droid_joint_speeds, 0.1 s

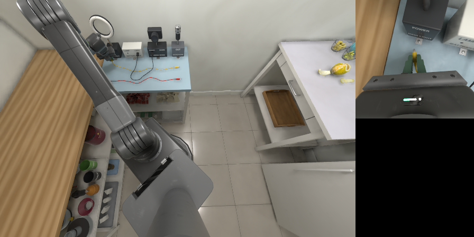R joints 11 66 63 -16 25 27, 766 -229 58, 42 -20 -88, -43 -91 0, 10. Torso joints 484. Base. Camera -127 -42 720, 27 -27 -93, -71 -70 0

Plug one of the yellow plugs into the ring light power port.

[-0.05, 0.17, -0.35, -0.38, 0.43, 0.96, 1.00, 0.000, 0.000, 0.000, 0.00]
